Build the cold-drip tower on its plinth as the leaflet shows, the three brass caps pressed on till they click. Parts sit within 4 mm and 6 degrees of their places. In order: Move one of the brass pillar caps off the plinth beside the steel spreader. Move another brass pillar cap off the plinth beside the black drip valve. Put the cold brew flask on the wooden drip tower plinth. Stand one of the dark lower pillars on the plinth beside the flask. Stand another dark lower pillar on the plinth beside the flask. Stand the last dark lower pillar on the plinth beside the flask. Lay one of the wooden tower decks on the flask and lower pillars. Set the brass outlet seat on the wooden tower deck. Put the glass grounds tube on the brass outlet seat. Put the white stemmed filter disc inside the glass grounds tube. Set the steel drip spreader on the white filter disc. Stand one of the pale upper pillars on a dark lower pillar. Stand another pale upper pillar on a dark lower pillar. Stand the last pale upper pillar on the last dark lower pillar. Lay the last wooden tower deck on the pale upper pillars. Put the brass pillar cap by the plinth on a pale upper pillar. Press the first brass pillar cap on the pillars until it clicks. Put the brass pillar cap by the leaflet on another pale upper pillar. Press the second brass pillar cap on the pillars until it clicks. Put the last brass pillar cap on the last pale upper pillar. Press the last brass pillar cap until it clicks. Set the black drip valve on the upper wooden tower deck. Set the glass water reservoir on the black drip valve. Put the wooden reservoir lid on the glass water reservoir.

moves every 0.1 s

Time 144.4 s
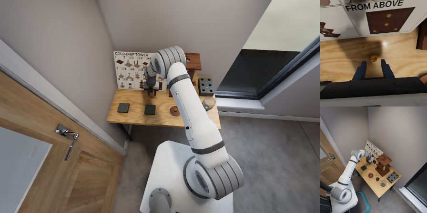C559 R485703399500600498600500492039e510576342

hold
R501499500
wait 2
R500500500
hold
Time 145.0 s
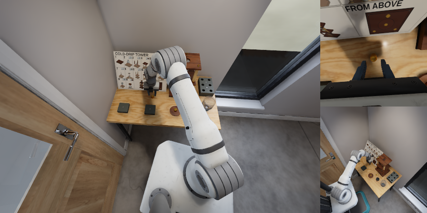C559 R486703399500600498600500492039e510575342

R500505501
R500513502
R500518502501500500500
R500517501
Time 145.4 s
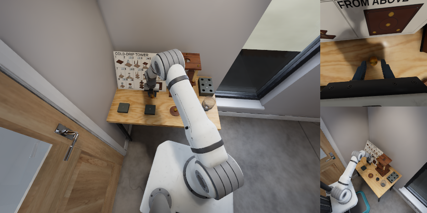C559 R486709399500600499600500492039e510579343

R500511501
R500505500
hold
R500499499500500500479
hold
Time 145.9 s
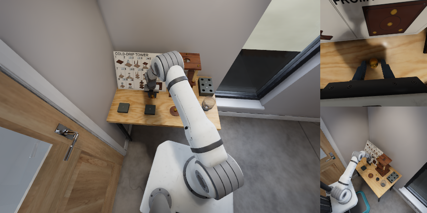C559 R485711399500600499600500492039e510582344

hold
hold
hold
hold
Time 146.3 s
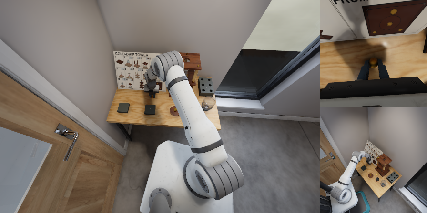C559 R485711399500600499600500492022e510581344

hold
R500500500500500500495
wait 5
R501483501
R503465503
R506452506
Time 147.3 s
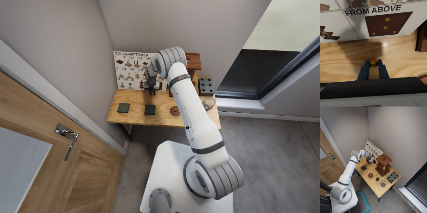C559 R486701400500600499600500492022e511576342

R509449508
R512448511
R514448513
R515448515
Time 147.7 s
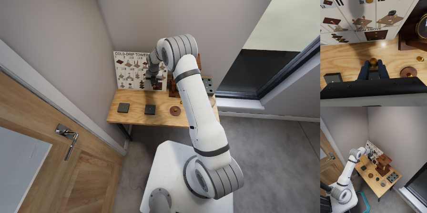C559 R492678405500600499600500492022e516563338

R517450516
R518451517
R520451517
R521452518
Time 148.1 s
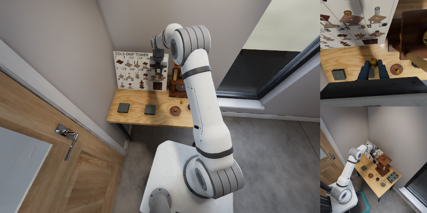C559 R500657413500600499600500492022e523555334

R522453519
R524455520
R527456520
R531460520
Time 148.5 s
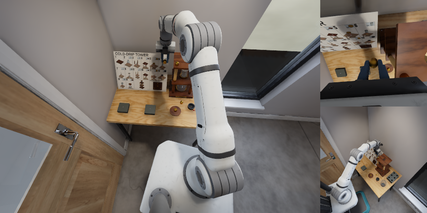C559 R511637422500600499600500492022e529553334

R536466520
R543476520
R548486519
R551496518
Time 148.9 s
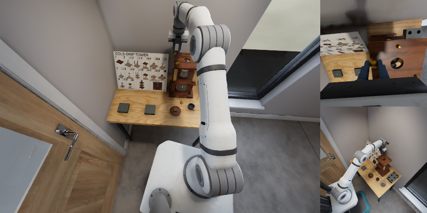C559 R530628430500600499600500492022e538556338

R550502517
R543505514
R533505510
R518503505
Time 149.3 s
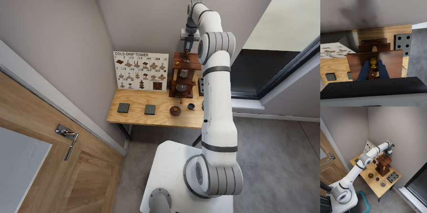C559 R547630435500600499600500492022e547563343

hold
hold
R499499500
hold
hold
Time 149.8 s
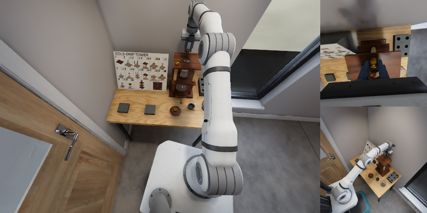C559 R547630436500600499600500492022e547564343

R499500500
R498501500
R499503500
R500505500
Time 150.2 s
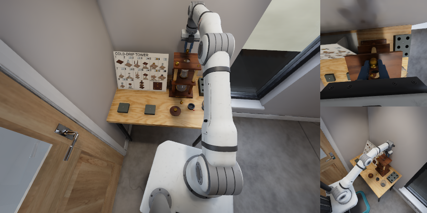C559 R547631436500600499600500492022e547564344

R500505500
R500505500
R500505500
R500505500
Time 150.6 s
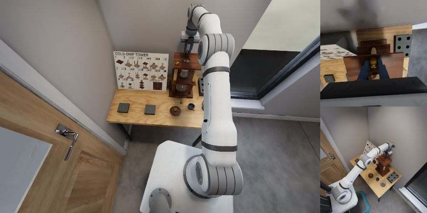C559 R547634436500600499600500492022e547565344

R500503499
hold
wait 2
R500501500500500500510
R500501500500500500508
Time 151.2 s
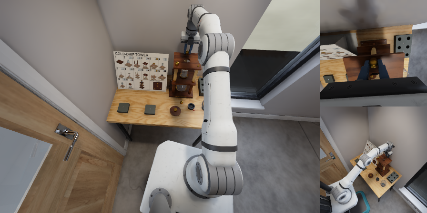C559 R547634436500600499600500492022e547565344

hold
hold
hold
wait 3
R499490501
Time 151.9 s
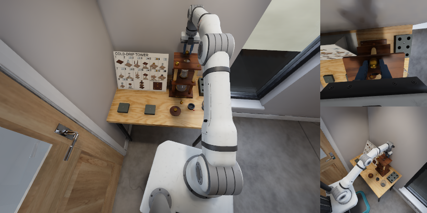C559 R547634436500600499600500492030e547565344

R499482502
R500485501
R500493500
hold
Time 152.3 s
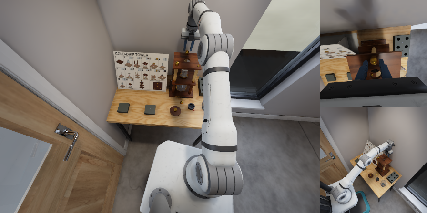C559 R547629437500600499600500492030e547565344

hold
R500500499500500500470
hold
hold
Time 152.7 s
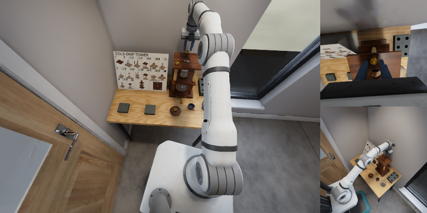C559 R547629436500600499600500492026e547565344

hold
hold
hold
hold
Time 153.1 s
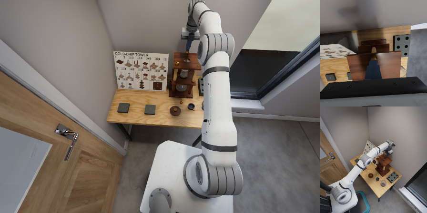C559 R547629436500600499600500492000e547565344

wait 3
R500501500
R500503500
R500505500
R500505500
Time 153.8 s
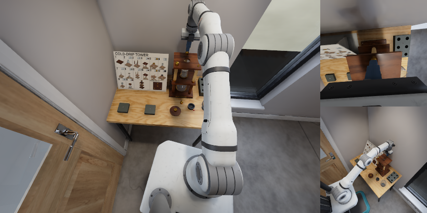C559 R547630437500600499600500492000e547565344

R500507500
R500509500
R500512500
R500514500
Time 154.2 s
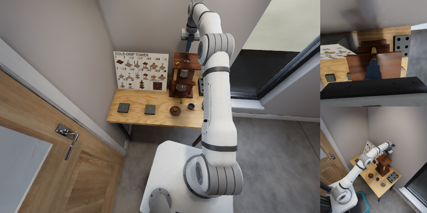C559 R547630437500600500600500492000e547565345

R500517500
R500519501
R500501502500500500500
R500501501499500500500
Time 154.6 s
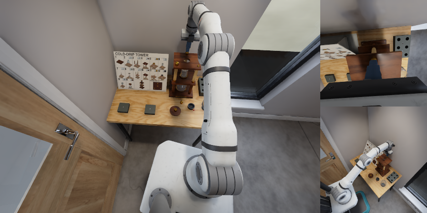C559 R547630437500600500600500492000e547564344

R500501501
hold
hold
hold
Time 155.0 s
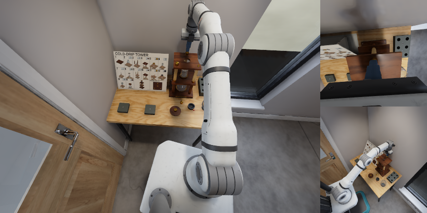C559 R547630437500600500600500492000e547565344

R500487491499500500500
R499473480499500500539
R497470465
R496479453
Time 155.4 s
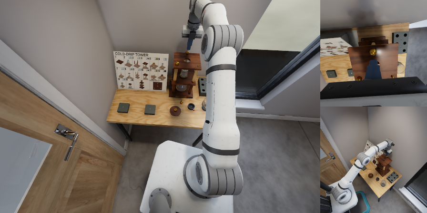C559 R546622429500600499600500492000e547553336

R495492448
R495505447
R495518449
R496527453
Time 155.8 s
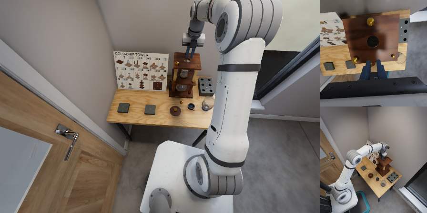C559 R544623406500600500600500492020e546534318

R497535459
R497540464
R497545470
R498548475
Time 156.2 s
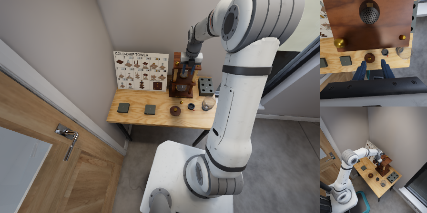C559 R543640390500600499600500492039e545530313

R499551480
R499553484
R499553489
R500554493499500500500
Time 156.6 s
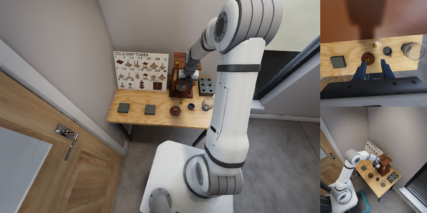C559 R542663383500600499600500492039e545536320

R501554496
R502554499
R503554502
R503553504
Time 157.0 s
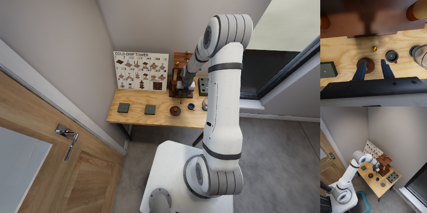C559 R543687382500600498600500492039e545549334

R503546505
R503536505
R502520503
hold
